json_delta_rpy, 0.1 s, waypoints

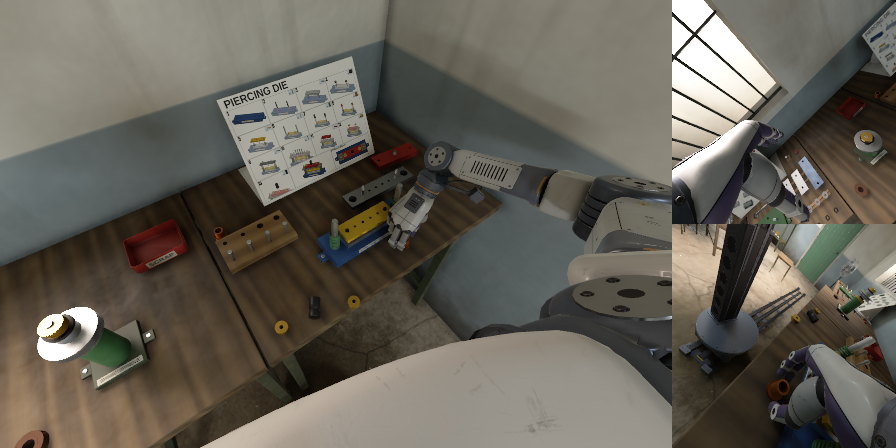R 434 -371 875, 0 0 -100, -35 94 0, 38, tips 15 20 124, 24 73 125, 6 73 125, -10 40 66, -21 39 60. L 357 515 1380, 0 0 -100, -100 0 0, 96, tips 15 12 123, 21 -106 124, 4 -106 125, -13 -107 122, -28 -104 102. Base. Head -24 53. Camera 117 -30 1513, 55 -24 -80, -41 -91 0

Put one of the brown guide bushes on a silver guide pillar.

{"right": {"position": {"x": -0.2, "y": 0.0, "z": 0.2}, "rotation": {"roll": 0.3, "pitch": -0.3, "yaw": -0.1}, "grip": 0.30, "thumb": {"thumb_x": 0.0, "thumb_y": 4.2, "thumb_z": 0.0}, "index": {"index_x": 0.0, "index_y": -5.0, "index_z": 0.0}, "middle": {"middle_x": 0.0, "middle_y": -5.0, "middle_z": 0.0}, "ring": {"ring_x": -0.1, "ring_y": 0.1, "ring_z": -0.7}, "little": {"little_x": 0.7, "little_y": 0.5, "little_z": -0.3}}, "left": {"position": {"x": 0.0, "y": 0.0, "z": 0.2}}, "base": {"forward": 0.0, "left": -0.1, "turn_left": 0.1}}
